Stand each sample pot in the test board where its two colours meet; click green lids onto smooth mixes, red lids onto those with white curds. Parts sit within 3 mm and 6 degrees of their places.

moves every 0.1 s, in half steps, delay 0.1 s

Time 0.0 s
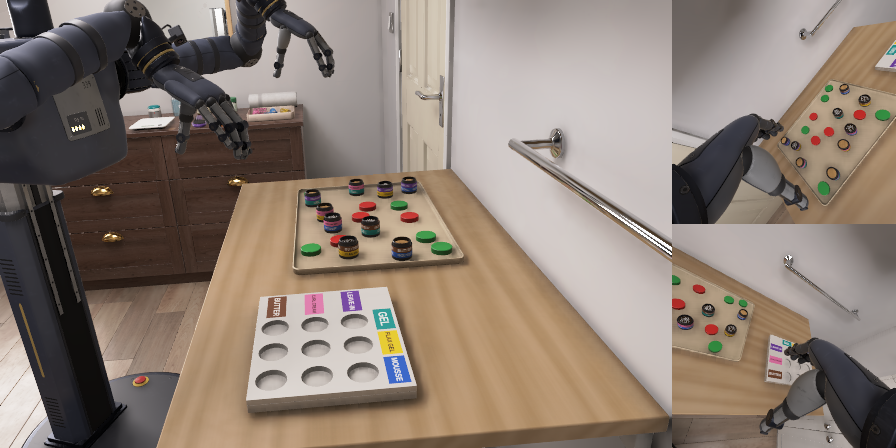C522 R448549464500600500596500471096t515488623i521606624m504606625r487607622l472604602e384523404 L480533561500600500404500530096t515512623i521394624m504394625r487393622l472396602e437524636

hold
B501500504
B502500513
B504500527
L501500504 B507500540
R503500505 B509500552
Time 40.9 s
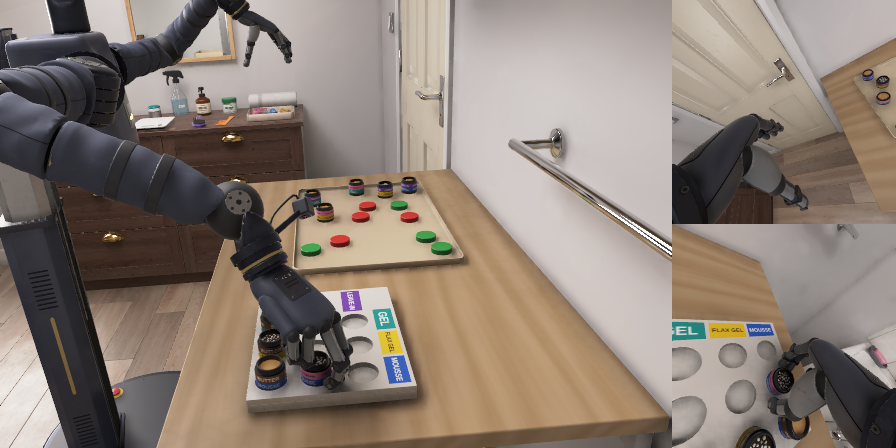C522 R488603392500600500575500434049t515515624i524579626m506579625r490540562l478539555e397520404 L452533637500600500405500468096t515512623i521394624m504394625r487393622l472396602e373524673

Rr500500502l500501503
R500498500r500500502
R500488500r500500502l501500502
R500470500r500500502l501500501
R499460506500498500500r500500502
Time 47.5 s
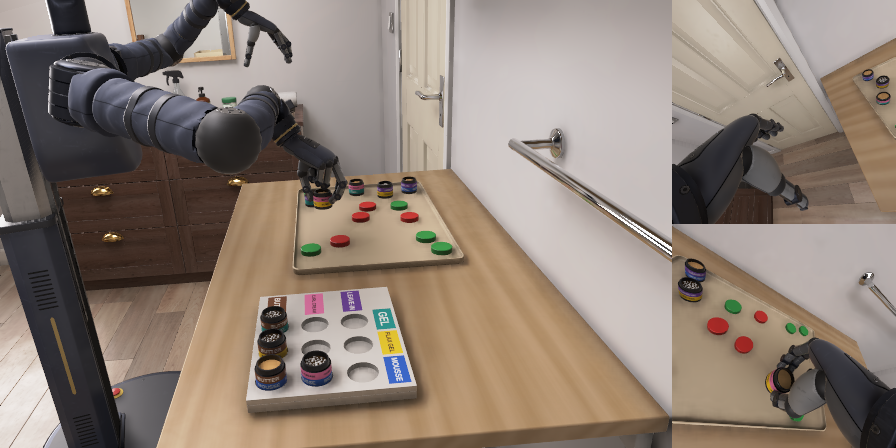C522 R488590511500600500597500474031t515524624i524571625m506571624r490541557l478541551e456540437 L452533637500600500405500468096t515512623i521394624m504394625r487393622l472396602e373524673

R498500387498514500500
R498500387498514501500t502522494i498488497r500501499l500501499
R500500387500512502500
R500500387500512500500
R498500387500514500500
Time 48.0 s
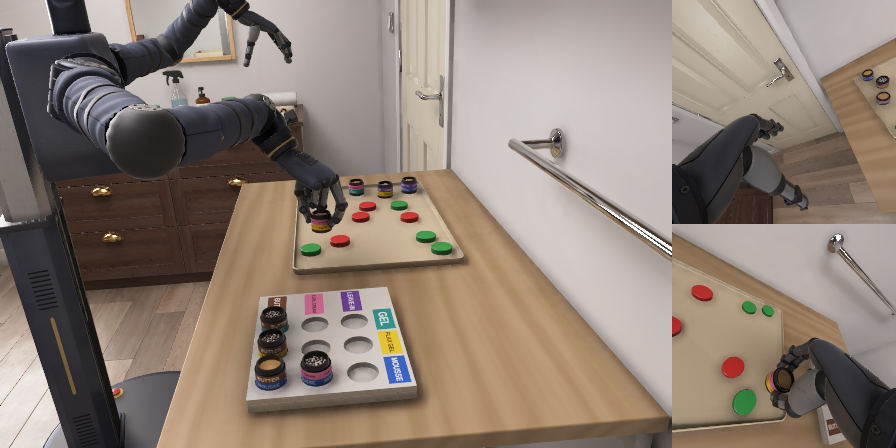C522 R488591480500600500593500462031t515524624i524571625m506571625r490542556l478542550e434533415 L452533637500600500405500468096t515512623i521394624m504394625r487393622l472396602e373524673

R497498388500514500500
R499498389500514500500
R500500387498514500500
R500500387498512500500
R498500387500512500500e428478485
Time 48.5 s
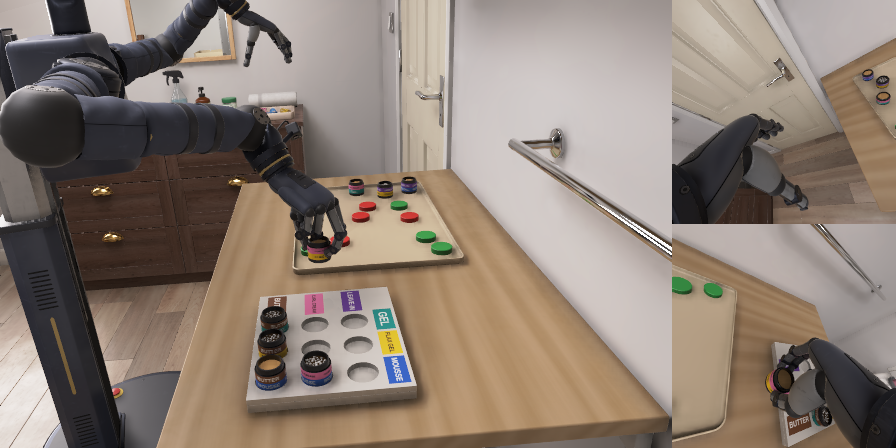C522 R488591446499600500586500450031t515524624i524571625m506571625r490542556l478542550e410524406 L452533637500600500405500468096t515512623i521394624m504394625r487393622l472396602e373524673

R498498387500514498500e429484487
R498498387500514498500
R498500387500514500500
R499504391500512500500
R500508397498512500500
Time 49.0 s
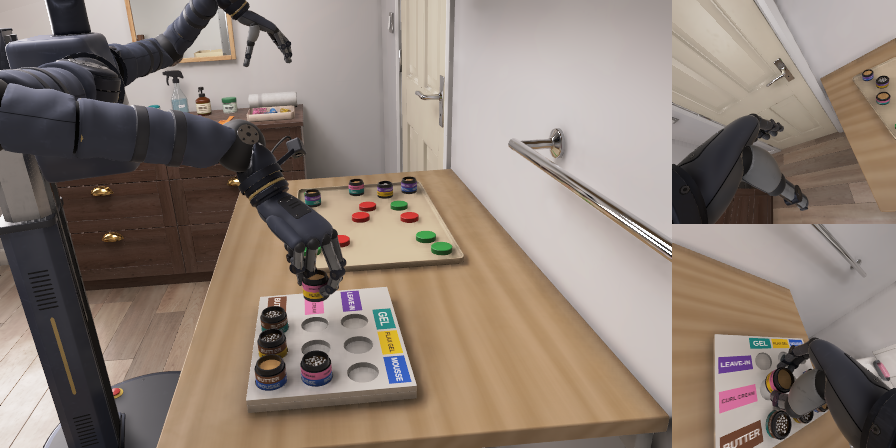C522 R488591418500600500580500440031t515524624i524571625m506571625r490542556l478542550e396519404 L452533637500600500405500468096t515512623i521394624m504394625r487393622l472396602e374525673

R499514424498514500500e490500500
R499518452500514500500e500506500
R501512480e502506499
hold
hold
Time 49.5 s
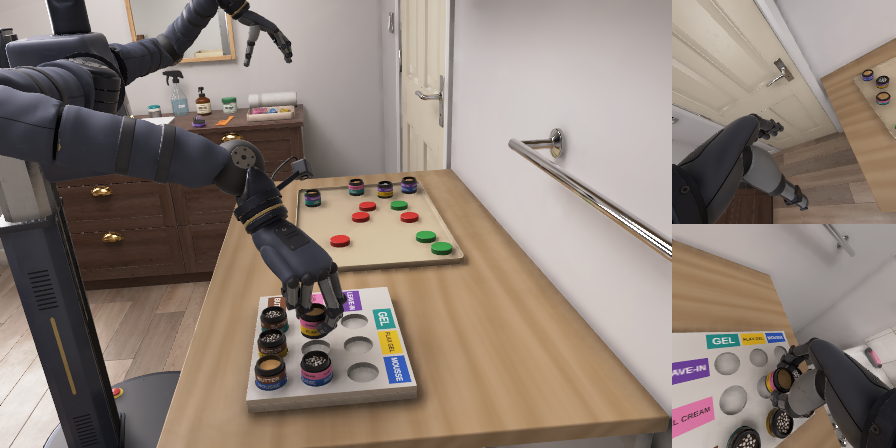C522 R488594406500600500575500434031t515524624i524571625m506571625r490542556l478542550e395519404 L452533637500600500405500468096t515512623i521394624m504394625r487393622l472396602e373524673

hold
R498514501
R497530503
R497534503
R500526502
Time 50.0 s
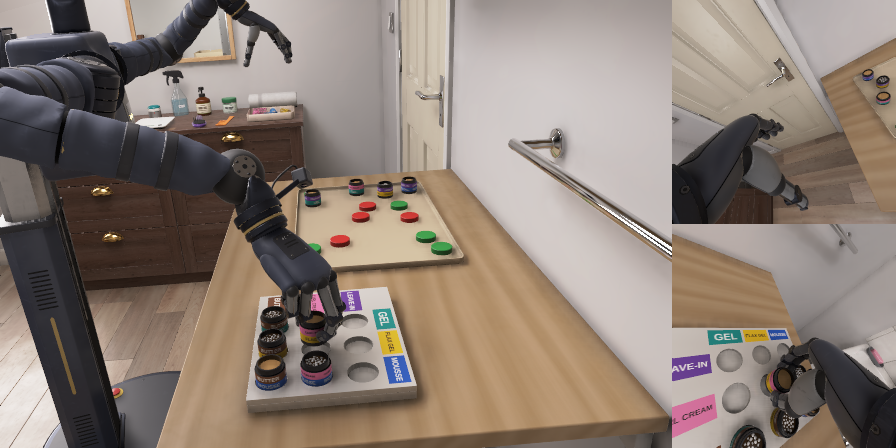C522 R488600407500600500575500434031t515524624i524571625m506571625r490542556l478542550e396520404 L452533637500600500405500468096t515512623i521394624m504394625r487393622l472396602e373524673

R498520501
R498516500
R500512500
R500510500
hold
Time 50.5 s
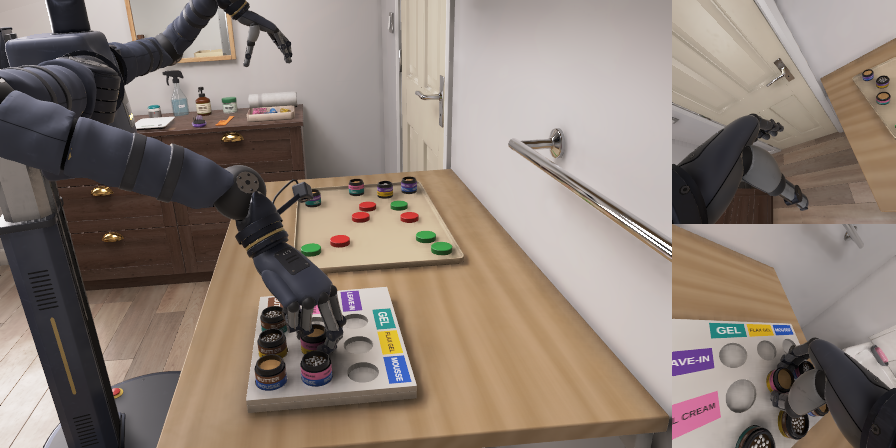C522 R487603407500600500575500434031t515524624i524571625m506571625r490542556l478542550e398520404 L452533637500600500405500468096t515512623i521394624m504394625r487393622l472396602e373524673

hold
Rt501516496i499491498m500493498
R500500500t500506499i500497499m500497499
Rt500499500i500501500m500501500
R500496500t500498500i500502500m500502500
R500478500t500497500i500503500m500503500
R499462504500498500500t500496500i500504500m500504500
R499456514500492500500t500493500i500506500m500506500r500500503l500498504
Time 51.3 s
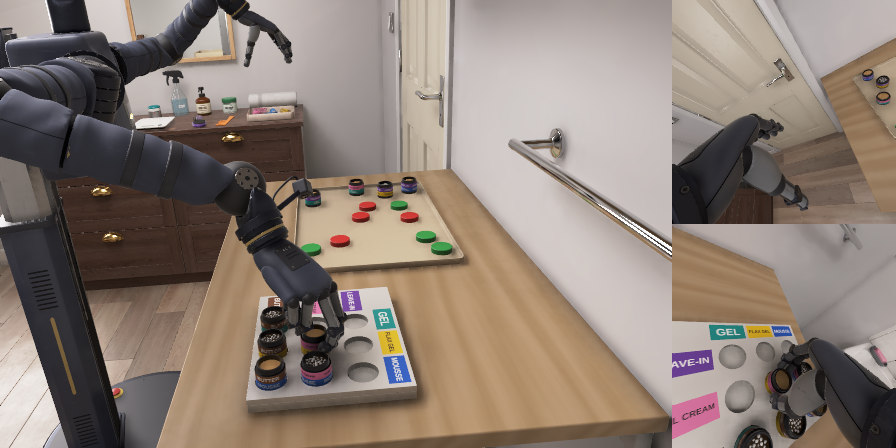C522 R487598408500600500576500435041t515519624i524576625m506576625r490542556l478542551e396519404 L452533637500600500405500468096t515512623i521394624m504394625r487393622l472396602e373524673

R499462531500482500500r500499504l501497504
R497472563500478500500r500498507l500499504e490502500
R497480592500476500500r500500504l500500502e504506501
R497490608500476500500r500500503l500500502e515508499
R496498612500476500500r500500502e527510500
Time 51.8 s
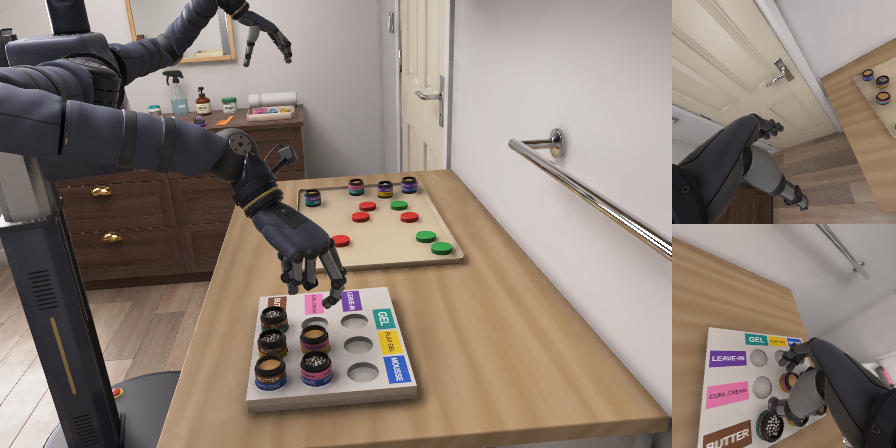C522 R486592429500600500588499452050t515515624i524579625m506579625r490541563l478540556e395520404 L452533637500600500405500468096t515512623i521394624m504394625r487393622l472396602e374525673

R496500612500476500500r500500502l501500502e535512500
R494500612500476502500r500500502e545512502
R496500612502476500500l500500502e552520506
R496502612502476500500r500499501
R496500612500476500500r500499501
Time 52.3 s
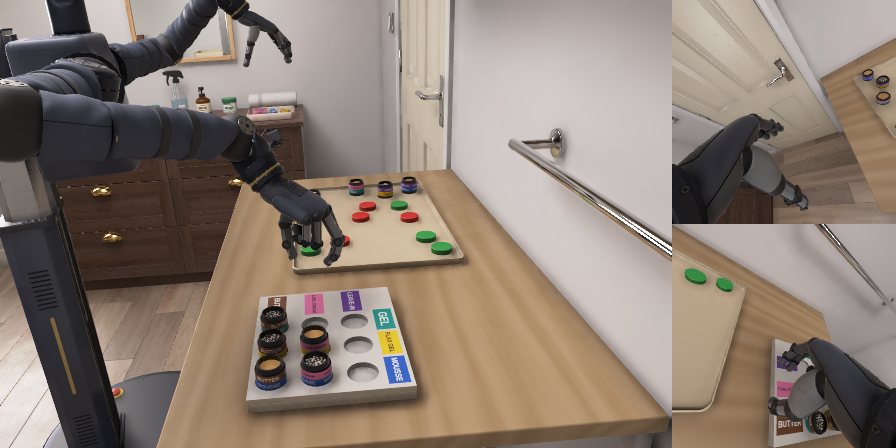C522 R485592460500600500596500473050t515515624i524579625m506579625r490541566l478540559e408524405 L452533637500600500405500468096t515512623i521394624m504394625r487393622l472396602e374525673

R496500614500476500500l501500501
R494502614500476500500
R496500612500476500500l501499501
R496500612501476502500
R496500612501476502500
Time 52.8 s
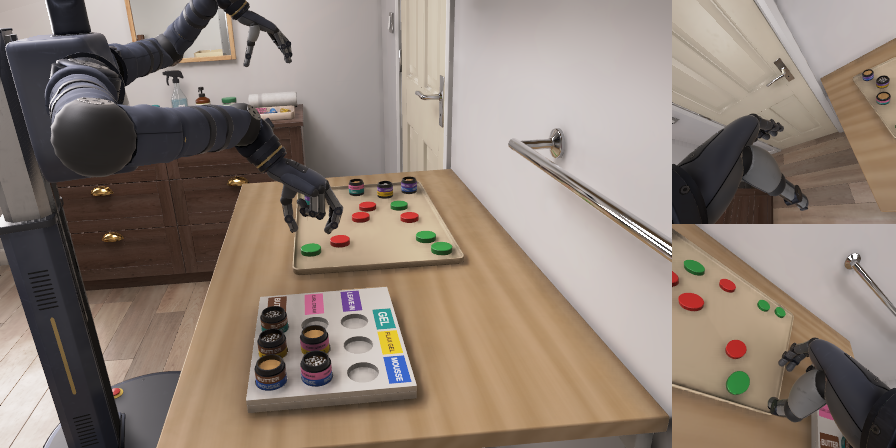C522 R484592487500600500600500493050t515515624i524579625m506579625r490540566l479539560e431533414 L452533637500600500405500468096t515512623i521394624m504394625r487393622l472396602e374525673

R494500612500476500500e588528562
R494500612500476500500
R496500614500476500500
R496500614500476500500
R496500612502476499500
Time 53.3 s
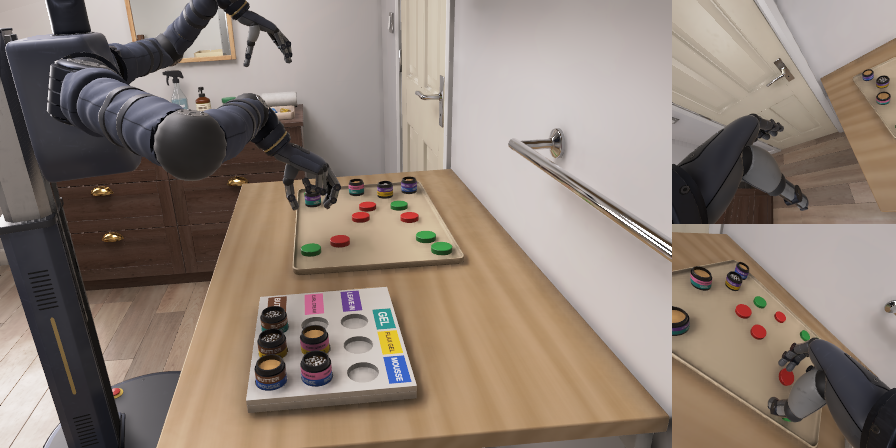C522 R482592521500600499598500518050t515515624i524579625m506579625r490540566l479539560e454540433 L452533637500600500405500468096t515512623i521394624m504394625r487393622l472396602e374524673

R494500612502476499500
R494500612500476500500
R494500612500476500500e548506593
R497504610500476500500
R497506602502476500500
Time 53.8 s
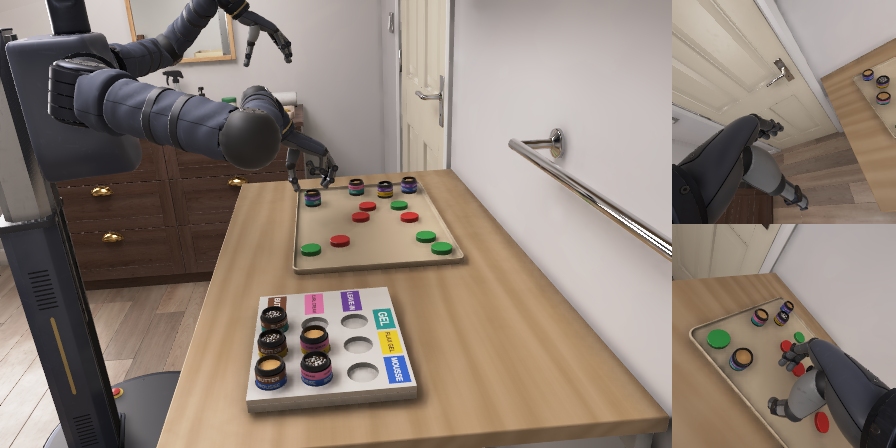C522 R481593549500600499592500538050t515515624i524579625m506579625r490540566l479539560e468544459 L452533637500600500405500468096t515512623i521394624m504394625r487393622l472396602e374524673

R497512575502476500500
R497516547502478499500
R497512520502486499500
hold
hold
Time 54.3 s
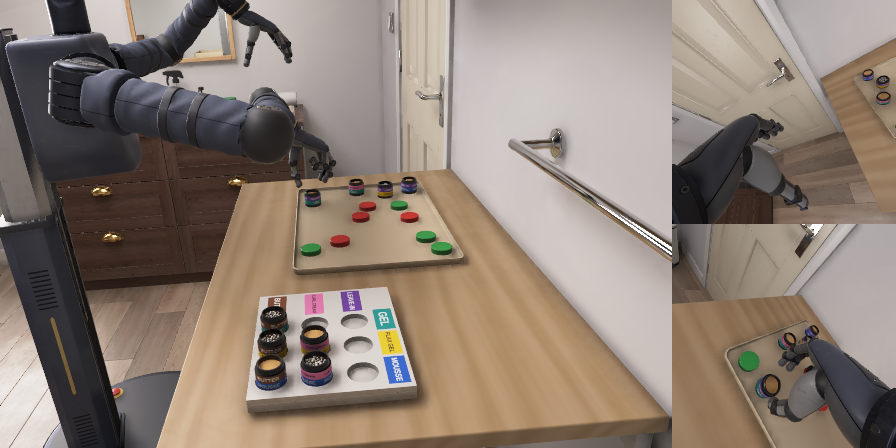C522 R480595561500600500586500552050t515515624i524579625m506579625r490540566l479539560e470546467 L452533637500600500405500468096t515512623i521394624m504394625r487393622l472396602e374524673

R500498500500500500500
hold
R500502500
R500518500
R500532500
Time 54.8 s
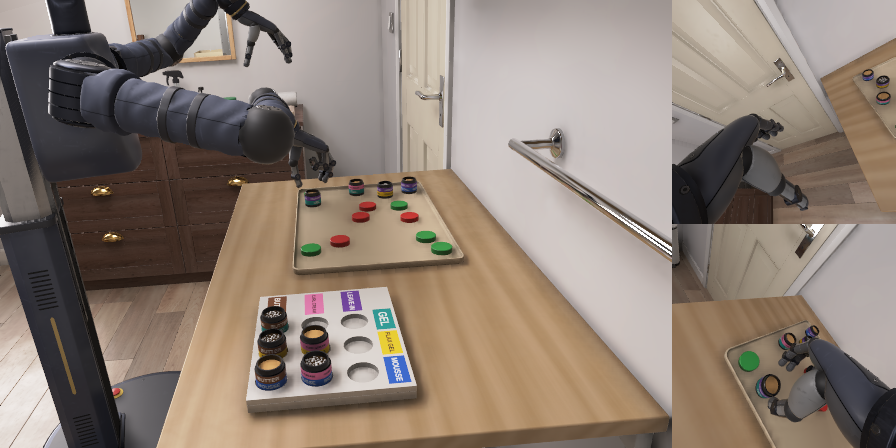C522 R480597561500600500586500552050t515515624i524579625m506579625r490540566l479539560e469546467 L452533637500600500405500468096t515512623i521394624m504394625r487393622l472396602e374524673

R500538500
R500538500
R500528500
R500520500
hold
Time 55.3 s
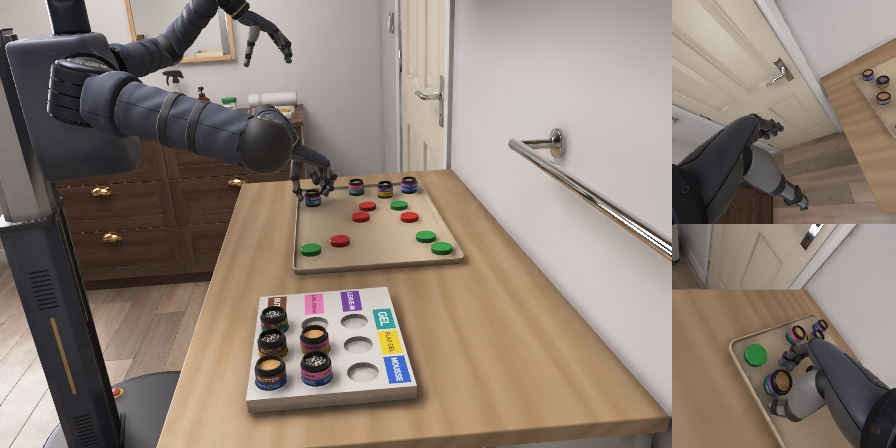C522 R481605561500600500586500552050t515515624i524579625m506579625r490540566l479539560e468550467 L452533637500600500405500468096t515512623i521394624m504394625r487393622l472396602e373524673

hold
hold
Rt500508500i500492500m501492500
Rt500505500i500498500m501499500
Rt501519497i499491499m500492499r500500498l500501498
Rt500503500i500495500m500496500r500500499l500501500
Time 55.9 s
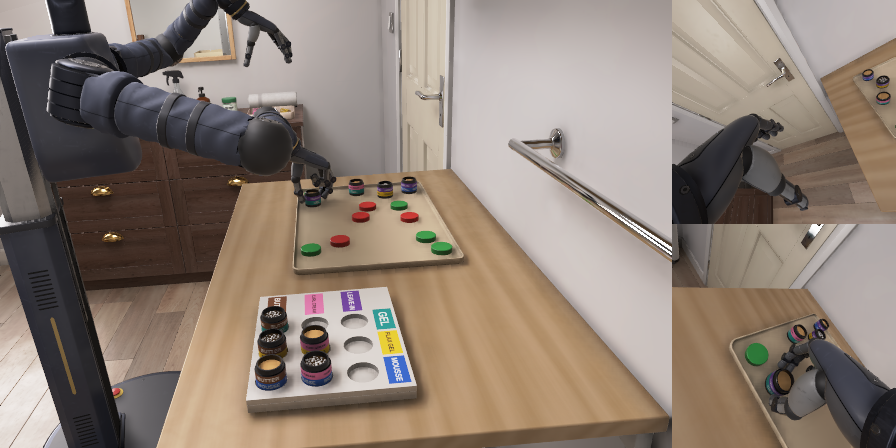C522 R481606561500600500586500552040t515520624i524575625m507576625r490540566l479539560e468551467 L452533637500600500405500468096t515512623i521394624m504394625r487393622l472396602e373524673

Rt500501501i500499501r500500501
Rt501512498i499493499m500494499r500500499l500499500
Rt503531489i498486496m499488496r500500497l500500497
Rt505541482i498480494m499482493
R500490498t504535485i498482494m499484493r500500497
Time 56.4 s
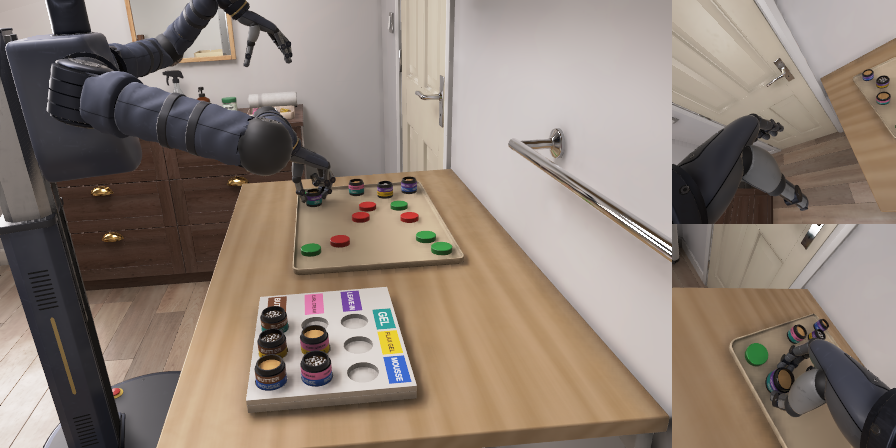C522 R481606561500600500586500552031t516526624i523572625m506572625r490540564l479539557e468551467 L452533637500600500405500468096t515512623i521394624m504394625r487393622l472396602e374524673

R500470498t503534486i498479494m500481493r500500497l501501498
R500452492500506500500t502530488i498481495m500483494l501501498
R503444480500516500500t502527491i498483496m500485496r500500497l501501498
R506448456500524500500t501523493i498486497m500488497l500500498
R509462426500526502500t501520494i498488497m500490497r500501497l500500498
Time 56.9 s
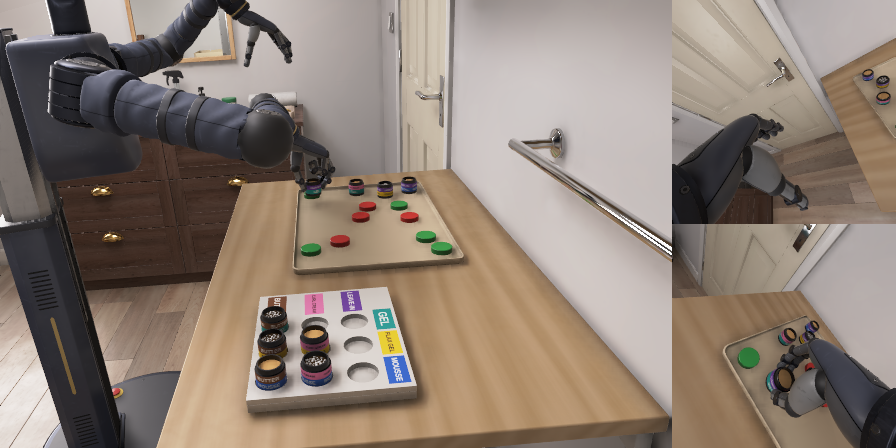C522 R481594556500600500591500542031t515526624i524571625m506572625r490540559l479541554e469545464 L452533637500600500405500468096t515512623i521394624m504394625r487393622l472396602e373524673

R514476405500526500500t501516496i499491498m500492498l500500498
R517488393500526500500t501513497i499492499m500493498l500501498
R516496389500526500500r499501499
R516500389498526501500t501516496i499492498
R515500391498526501500t501517496r500501499
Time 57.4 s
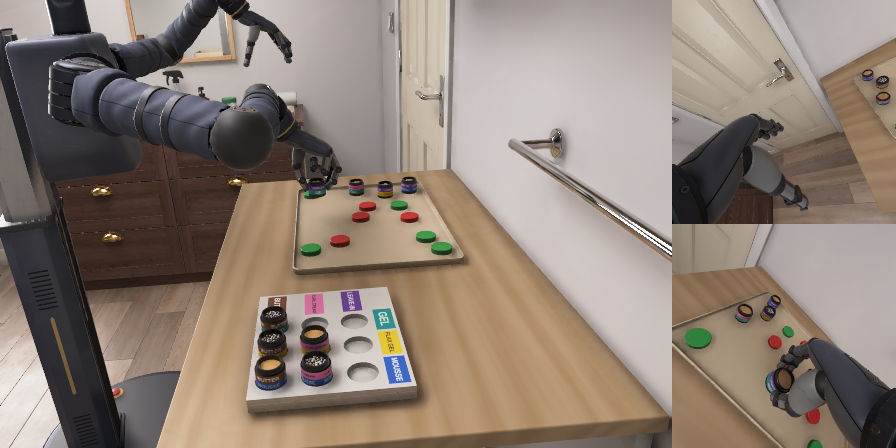C522 R485591531500600500598500521032t515524624i524571626m506572625r490541557l478542551e459541441 L452533637500600500405500468096t515512623i521394624m504394625r487393622l472396602e373524673

R515498391500524500500r500502499
R516500389500524500500t501519495i499490498m500491497
R516500389498526500500t501521494i499489498m500490497
R516500389498526500500
R515500391500526500500t502521494
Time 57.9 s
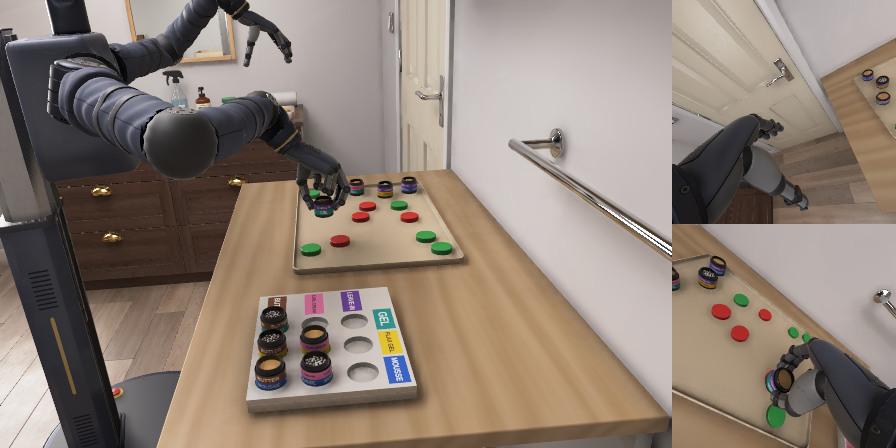C522 R490591500500600500600500497032t515525624i524571625m506572625r490543556l478542551e442536421 L452533637500600500405500468096t515512623i521394624m504394625r487393622l472396602e373524673

R516500389500526500500t502520494
R518498389500526500500t502519495i498490498m500491497
R518498389498526500500t502518495i498491498
R515500391498526500500
R515500391500526500500m500492498
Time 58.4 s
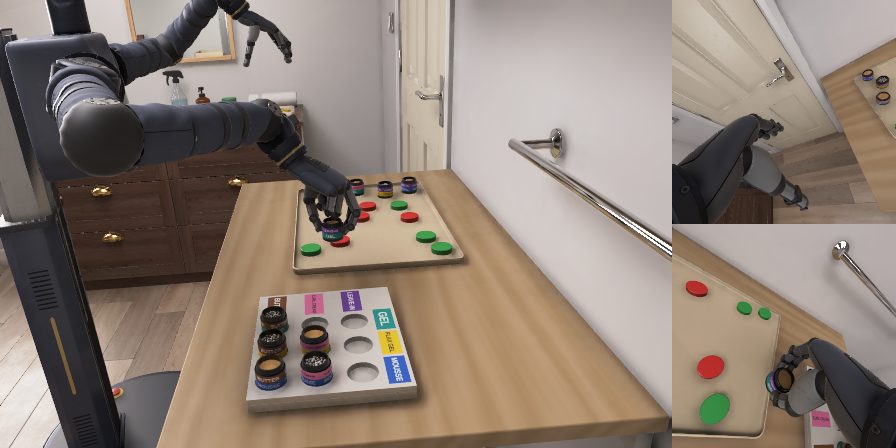C522 R495591470500600500596500473032t515525624i524571626m506572625r490543556l478542551e423529410 L452533637500600500405500468096t515512623i521394624m504394625r487393622l472396602e373524673

R516498389500526500500t501519495i499490498
R516498389498526500500
R515500391500526500500
R517502391500524500500e471492491
R515506393498526500500t502518495e479496495
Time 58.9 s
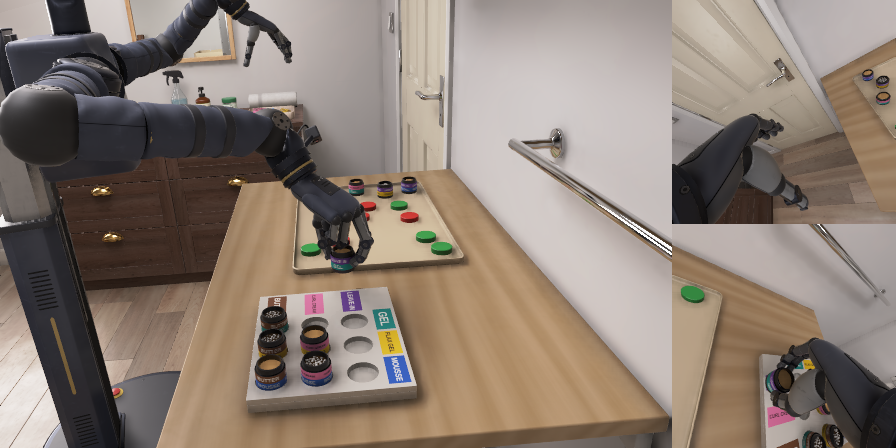C522 R499591440500600500587500451032t515525624i524571626m507572625r490543556l478542551e412525406 L452533637500600500405500468096t515512623i521394624m504394625r487393622l472396602e373524673

R513510411498526500500e490498498
R508518440500526500500t502517496i499491498e500504498
R505514470500520500500
R502506490
R500502498498502500500
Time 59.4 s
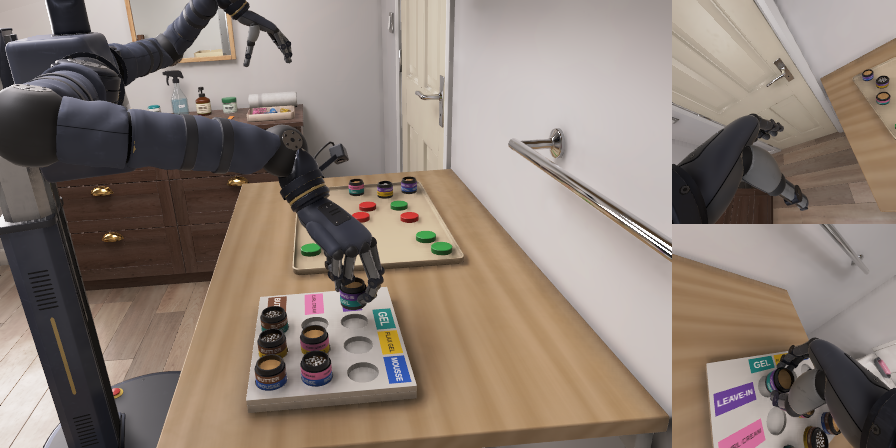C522 R502594423499600500575501434032t515525624i524571626m507572625r490543556l478542551e412525406 L452533637500600500405500468096t515512623i521394624m504394625r487393622l472396602e374524673

hold
hold
R498514500t501516496
R498530501
R498532501
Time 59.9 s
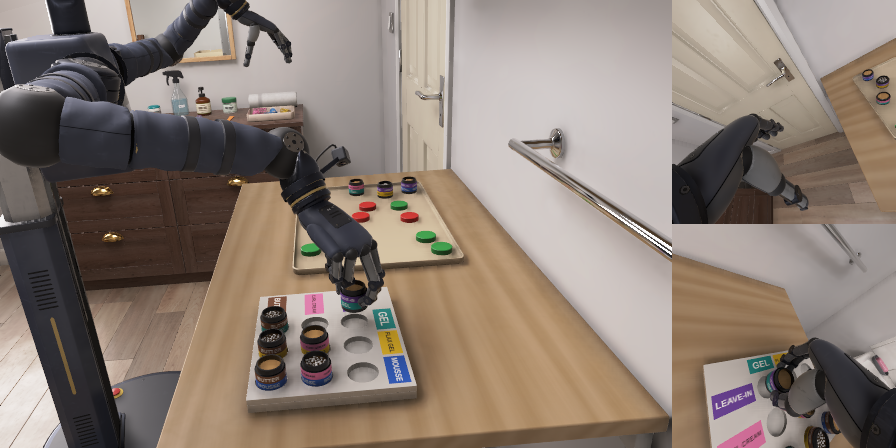C522 R502596422500600499575500434032t515525624i524571626m507572625r490543556l478542551e412525406 L452533637500600500405500468096t515512623i521394624m504394625r487393622l472396602e374524673

R500526500
R500520500500500498500
R500516502
R498512501
R500510500
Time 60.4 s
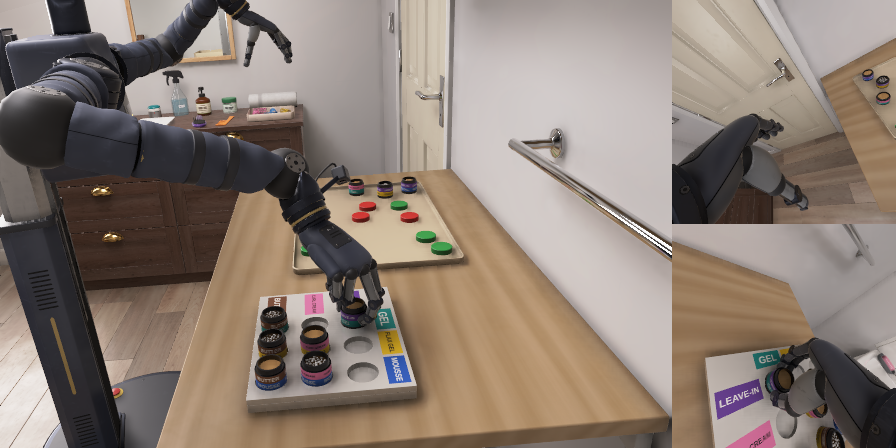C522 R501602423500600500575500434032t515525624i524571626m507572625r490543556l478542551e414526406 L452533637500600500405500468096t515512623i521394624m504394625r487393622l472396602e374524673

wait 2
Rt502518495
hold
Rt501513497i499493499m500494498
Rt500504499i500498499m500498499
R500502500t500499500i500501500m500501500
Rt500498500i500502500m500502500
Rt500497500i500503500m500503500
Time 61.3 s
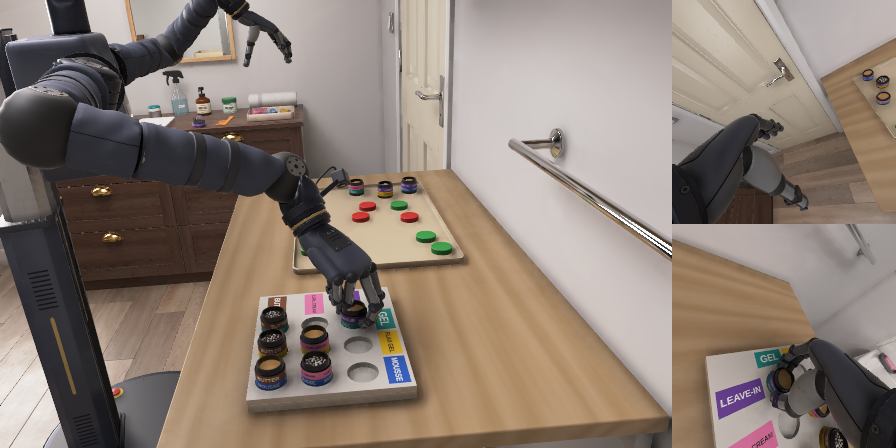C522 R501603423500600500575499434036t515522624i524573626m507574625r490543556l478542551e414526406 L452533637500600500405500468096t515512623i521394624m504394625r487393622l472396602e374524673

R500500500t500496500i500504500m500504500
Rt500492500i500506500m500506500r500498504l500499501
Rm500504500r500499503l501498505
Rt500496500i499503500r500498507l500499504
Ri499501500r500500504l500499503
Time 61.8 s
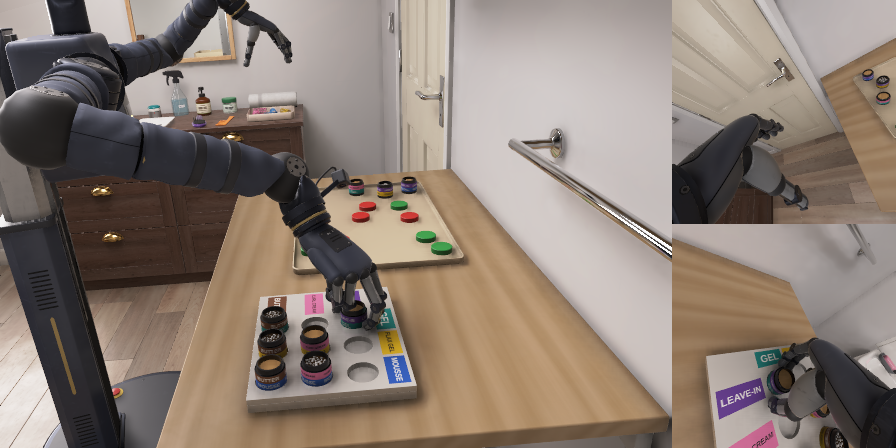C522 R501603423500600500575500434050t515515624i524579626m507580625r490541560l479540555e414526406 L452533637500600500405500468096t515512623i521394624m504394625r487393622l472396602e374524673

Rr500500504l500500502
Rr500500502
R500494500r500500502l500500502
R500478500
R500464502r500499501l500500502
R501460513500496500500r500499501l501500501
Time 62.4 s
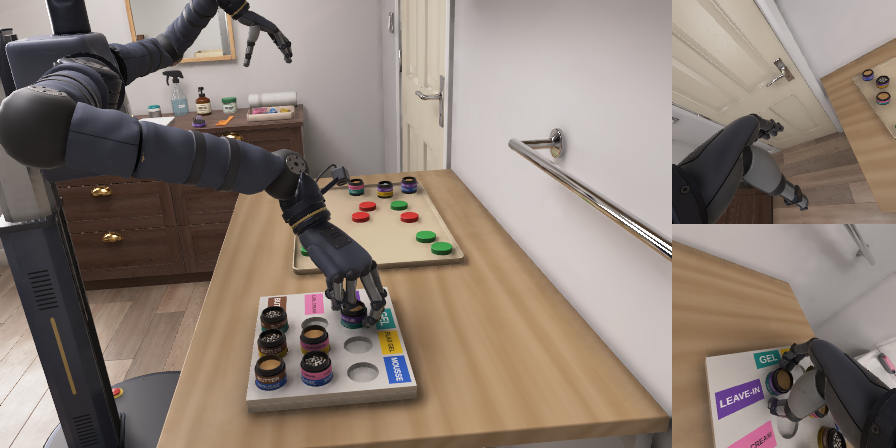C522 R502600423500600500575499434050t515514624i523580625m507580625r490541565l478540558e413525406 L452533637500600500405500468096t515512623i521394624m504394625r487393622l472396602e374524673

R504462528500494500500l501500501
R510470556500492502500
R515480586501490502500
R519490603500490500500
R518496607500492500500
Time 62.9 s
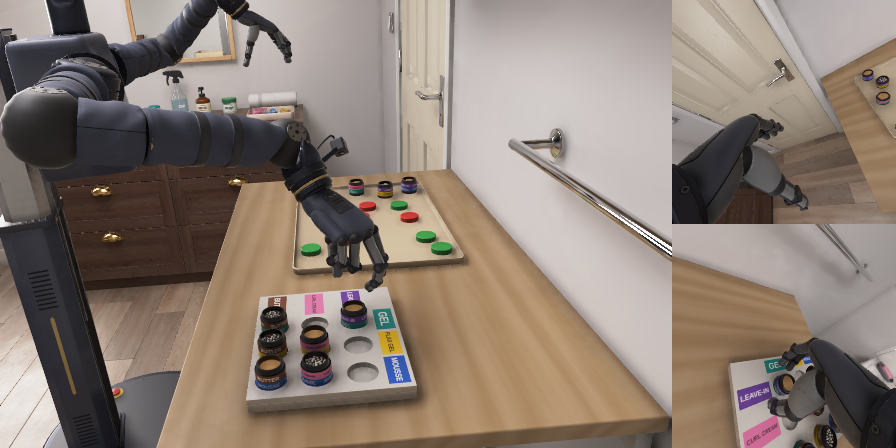C522 R504592440500600500580500440050t515514624i523580625m507580625r490540566l479540559e420528408 L452533637500600500405500468096t515512623i521394624m504394625r487393622l472396602e374524673

R518498609500492500500
R518500607500490500500
R518500607500490500500
R518500607500492500500e575516548
R518500609500492500500e574516554
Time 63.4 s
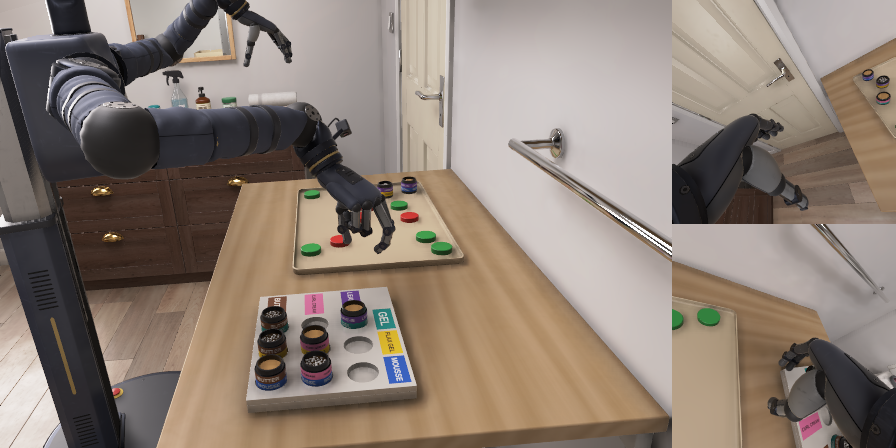C522 R508592467500600500584500446050t515514624i523580625m507580625r490540566l479540559e439534419 L452533637500600500405500468096t515512623i521394624m504394625r487393622l472396602e374524673

R519500609500490500500e570520560
R518502609502490500500e567520565
R518500607502492500500
R516500607500492500500
R518500607500490500500
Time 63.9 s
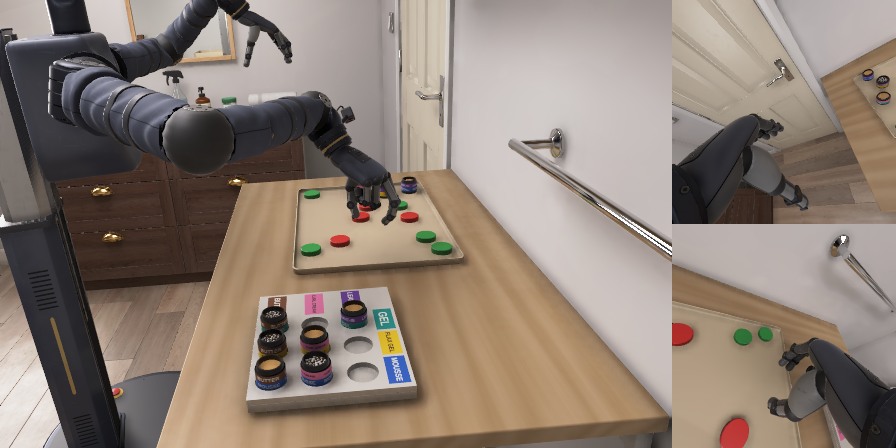C522 R513592496500600500588500453050t515514624i523580625m507580625r490540566l479540559e457539437 L452533637500600500405500468096t515512623i521394624m504394625r487393622l472396602e373524673

R518500607500490500500
R518500607500490498500
R518500607500490498500
R518500607500492500500
R518498609500492500500
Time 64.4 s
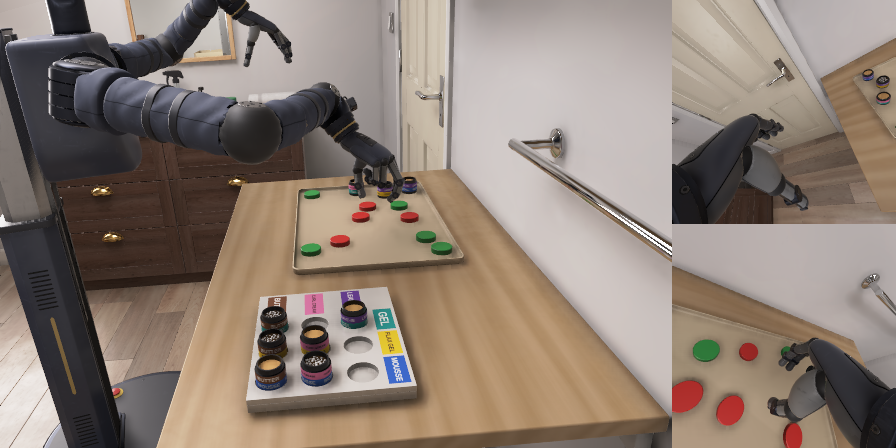C522 R518592526500600500592500461050t515514624i523580625m507580625r490540566l479540559e469542462 L452533637500600500405500468096t515512623i521394624m504394625r487393622l472396602e374524673

R518498609500490498500
R516500607500490498500
R516500607502490500500
R517502605502492500500
R516508598500492498500
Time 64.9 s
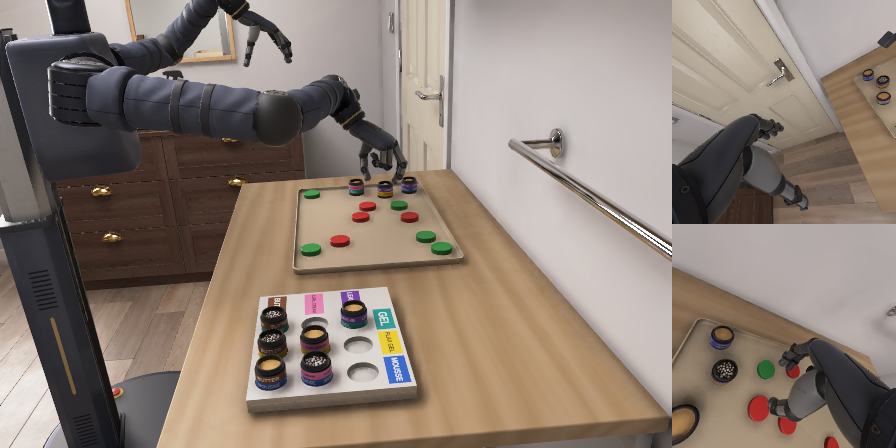C522 R523592555499600500595501469050t515514624i523580625m507580625r490540566l479540559e473542489 L452533637500600500405500468096t515512623i521394624m504394625r487393622l472396602e374524673

R512514573500490498500
R508516545500490498500
R504510517
hold
R500500498
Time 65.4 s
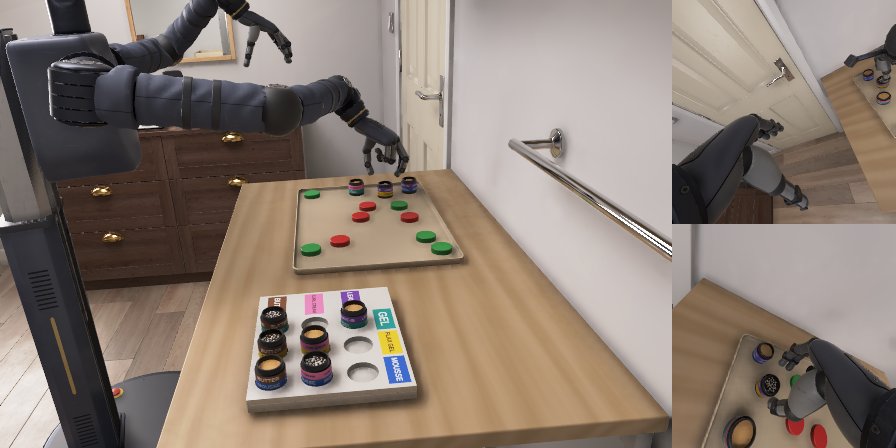C522 R525595569500600500597500475050t515514624i523580625m507580625r490540566l479540559e471542500 L452533637500600500405500468096t515512623i521394624m504394625r487393622l472396602e373524673

hold
R500504500
R500518498
R500532498
R500538498
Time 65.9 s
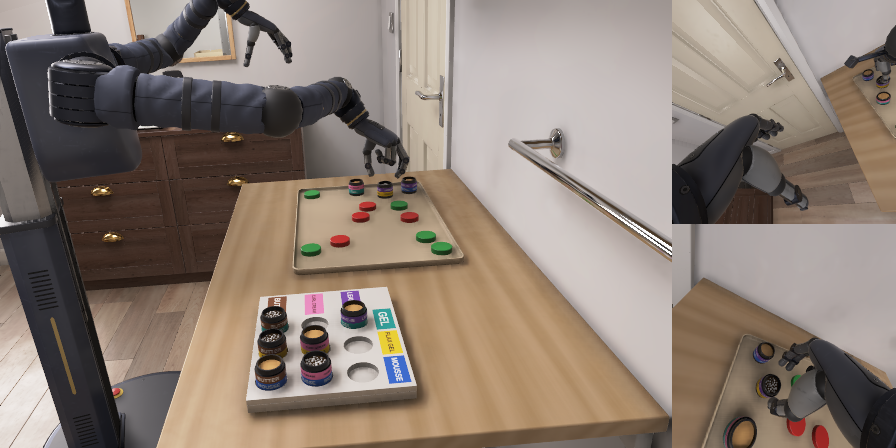C522 R525598569500600500597500475050t515514624i523580625m507580625r490540566l479540559e471544500 L452533637500600500405500468096t515512623i521394624m504394625r487393622l472396602e373524673

R500536500
R500530500
R500520500
R500510498
hold
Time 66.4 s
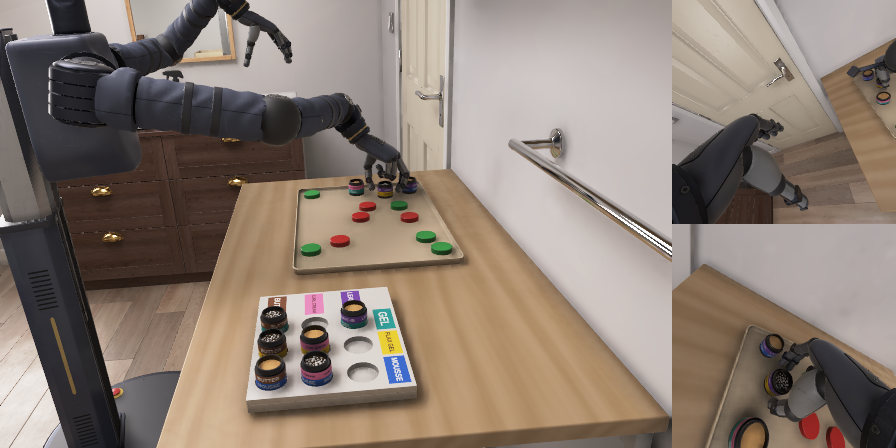C522 R525605569500600500597500475050t515514624i523580625m507580625r490540566l479540559e470547501 L452533637500600500405500468096t515512623i521394624m504394625r487393622l472396602e373524673

hold
hold
Rt500504500i500496500m500496500
Rt500507500i500492500m500492500
Rt501512499i500494499m499495499r500500499l500500499
Rt500502500i500497500m500498500r500500501l500499500
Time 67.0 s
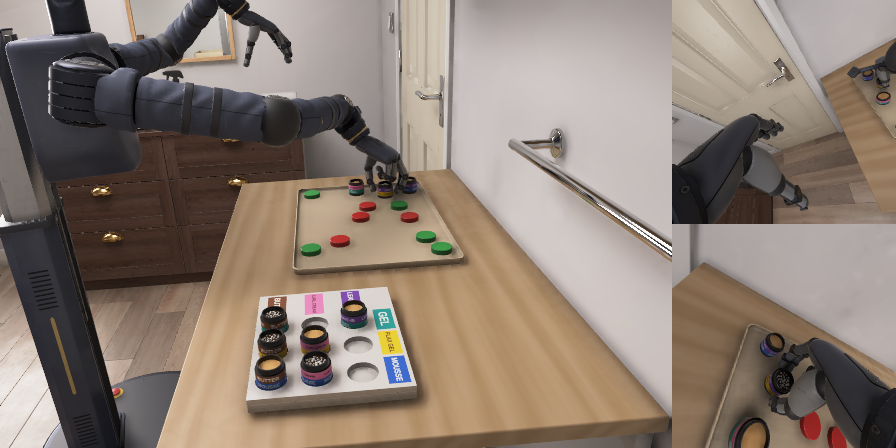C522 R525606569500600500597500475037t515521624i523573625m506573625r490540566l479540559e470547500 L452533637500600500405500468096t515512623i521394624m504394625r487393622l472396602e373524673

Rt500503500i500496500m500496500r500500501
Rt499497500i500501500
Rt500502500i500498500m500499500
Rt502521495i499490498m499493498r500500498l500501499
Rt503536488i498482495m499485494r500500497l501500497
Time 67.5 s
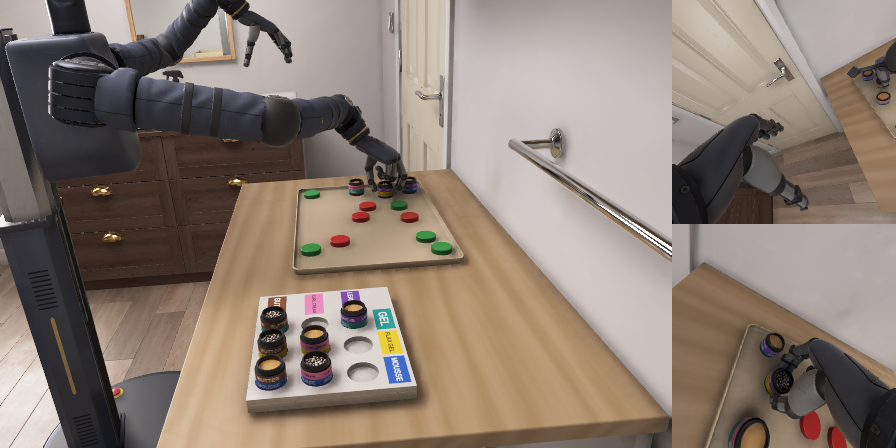C522 R525606569500600500597500475032t515524624i524571625m506571625r490540565l478539559e470547500 L452533637500600500405500468096t515512623i521394624m504394625r487393622l472396602e373524673

Rt503530490i498485496m499486495r500500497l501501497
R500496500i498483496m500485495r500500497
R500478500t502526491i499484496m500486495r500500497l501500498
R499458498t502524492i499485496r500500497l500500498
R497448487500504500500t501521494i499487497m500489496r500500497l500500498
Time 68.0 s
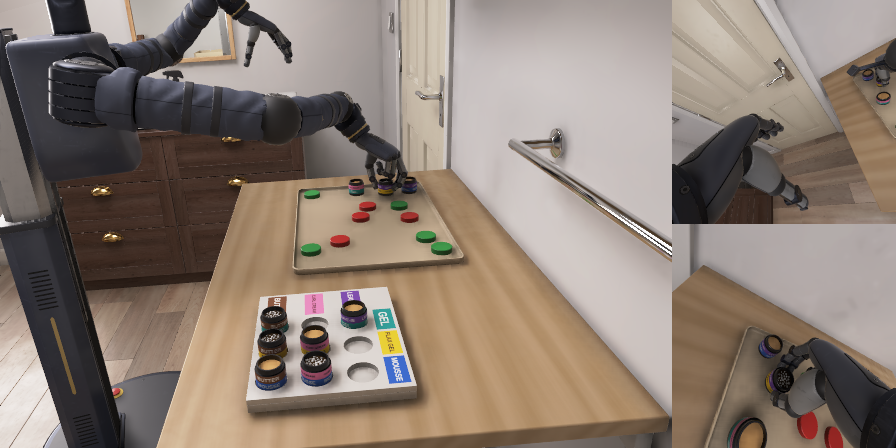C522 R525600569500600500597500475031t515524624i524571625m506570625r490540561l479540555e471545500 L452533637500600500405500468096t515512623i521394624m504394625r487393622l472396602e373524673

R495446470500508500500t501519495i498489497m500490497r500500497l500500498
R491454442500508500500t501518496i498490498m500491498l500501498e508488440
R489468415500508502500t501517496r500501498l500501498
R487484398500508502500t501518495m500491497
R484492392500508500500t501518496m500492497l500501499
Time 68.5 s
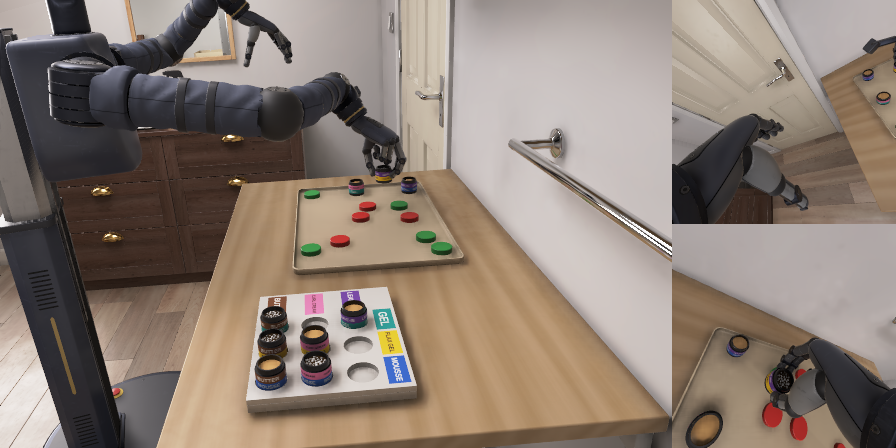C522 R523591551500600500595500468032t515523624i523570625m506570625r491541558l479541552e473541482 L452533637500600500405500468096t515512623i521394624m504394625r487393622l472396602e373524673

R483498389500508500500t501516496i499491498m500493497r499501499
R483500389500508502500l500501499
R483502389500510502500m500493498r500501499
R483500389500510502500t501518496m500492498r500502499
R483500389500508502500t502520495i499490498
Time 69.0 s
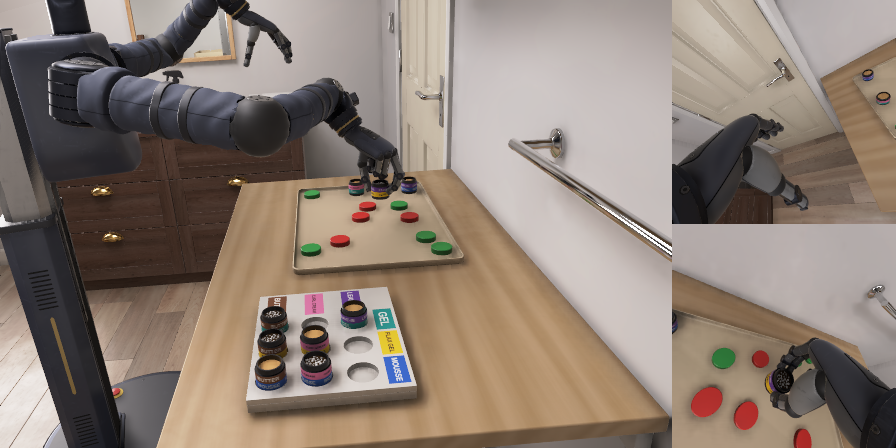C522 R519591521500600500592500461032t515523624i524570625m506570625r490542556l478542551e467540455 L452533637500600500405500468096t515512623i521394624m504394625r487393622l472396602e373524673

R483500389500508500500m500491497
R483500389500508500500t502519495
R485500390500508500500t501518495
R485500390500508502500t501517496i499491498m500492498
R484500392500510502500t501516496
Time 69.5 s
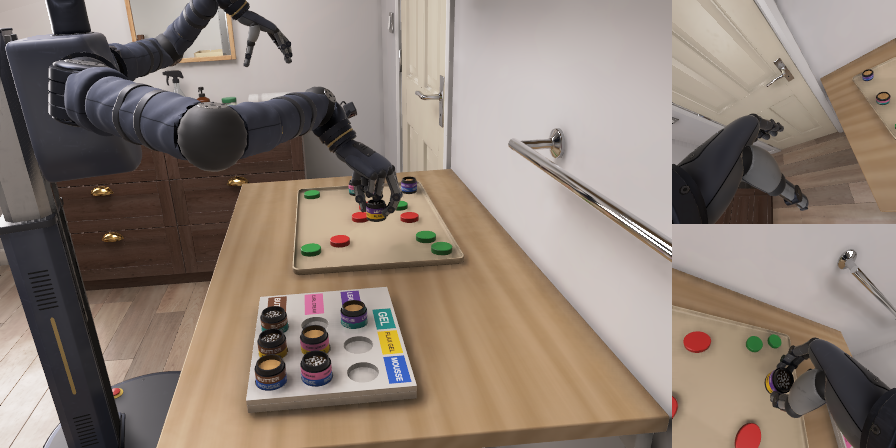C522 R514591491500600500589500454032t515524624i524570626m507570625r490543556l478542551e452537431 L452533637500600500405500468096t515512623i521394624m504394625r487393622l472396602e373524673

R482500391500510502500
R483500389500508500500
R485498390500508500500t502515497m499493498
R482498391500508500500i499492498
R482500391498508500500t502514497
